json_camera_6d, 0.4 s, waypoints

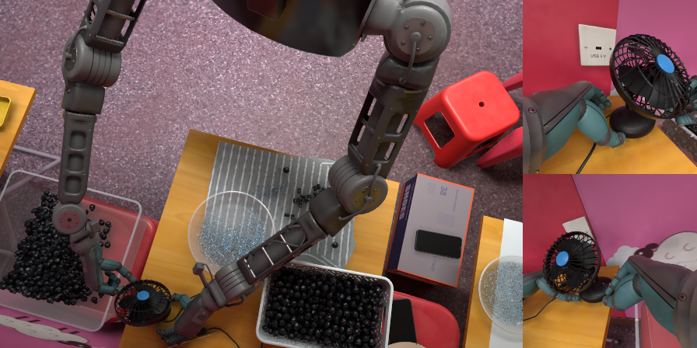R -326 270 1069, 72 40 57, -33 92 -23, 0, tips 15 38 124, 16 56 125, 6 44 74, -10 40 66. L -230 349 1080, -66 11 75, 30 -87 39, 63, tips 22 -14 125, 21 -91 125, 5 -92 125, -7 -88 120. Base. Camera 1150, 1 -24 -97
{"right": {"position": [-0.326, 0.270, 1.069], "rotation": [0.616, 0.021, -0.788, -0.328, 0.916, -0.232], "gripper": 0.000, "thumb": [0.015, 0.038, 0.124], "index": [0.016, 0.056, 0.125], "middle": [0.006, 0.044, 0.074], "ring": [-0.010, 0.040, 0.066]}, "left": {"position": [-0.230, 0.349, 1.080], "rotation": [-0.691, -0.481, -0.540, 0.301, -0.870, 0.390], "gripper": 0.063, "thumb": [0.022, -0.014, 0.125], "index": [0.021, -0.091, 0.125], "middle": [0.005, -0.092, 0.125], "ring": [-0.007, -0.088, 0.120]}, "base": [0.000, 0.000, 0.000]}

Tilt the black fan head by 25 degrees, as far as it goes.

{"right": {"position": [-0.327, 0.267, 1.071], "rotation": [0.616, 0.023, -0.787, -0.328, 0.916, -0.230], "gripper": 0.000, "thumb": [0.015, 0.038, 0.124], "index": [0.016, 0.056, 0.125], "middle": [0.006, 0.044, 0.074], "ring": [-0.010, 0.040, 0.067]}, "left": {"position": [-0.226, 0.341, 1.075], "rotation": [-0.704, -0.459, -0.542, 0.310, -0.885, 0.346], "gripper": 0.073, "thumb": [0.015, -0.003, 0.125], "index": [0.021, -0.091, 0.125], "middle": [0.004, -0.092, 0.125], "ring": [-0.012, -0.092, 0.122]}, "base": [0.000, 0.000, 0.000]}
